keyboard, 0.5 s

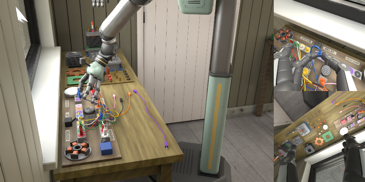R -188 231 1640, 0 100 0, -24 0 -97, 126, tips 0 -75 145, 23 74 147, 0 74 147, -23 74 147. L -247 541 1141, -54 74 -40, -58 3 82, 5, tips 0 13 144, 23 -77 145, 0 -10 145, -23 -77 145. Base. Camera 686, 0 43 90, 100 1 0

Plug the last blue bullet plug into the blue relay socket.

R> w1 L> a2 f53 s12 k3 e9 j5 x5
